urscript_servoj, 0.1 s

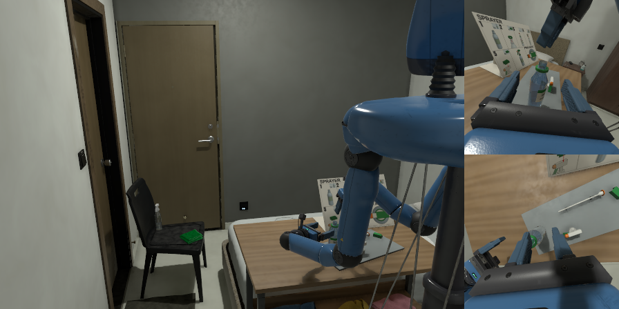R joints -27 13 110 -5 -104 -151, 509 -15 1030, 32 7 -95, -6 -99 -10, 42. L joints 17 -2 81 86 -88 80, 468 105 971, 32 -95 -7, -95 -32 1, 85. Torso joints 782. Base. Camera -789 864 1735, 93 -24 -27, -26 -97 -2
servoj([-0.4723, 0.2193, 1.9235, -0.0803, -1.8184, -2.6288]) # right
rq_move(141) # right
servoj([0.3034, -0.0270, 1.4104, 1.5069, -1.5365, 1.3922]) # left
rq_move(24) # left
set_torso([0.782])
set_base([0.000, 0.000, 0.0000])

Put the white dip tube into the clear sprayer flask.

servoj([-0.3107, 0.2496, 1.9084, 0.0115, -1.8802, -2.5095]) # right
servoj([0.3045, -0.0271, 1.4102, 1.5069, -1.5370, 1.3919]) # left
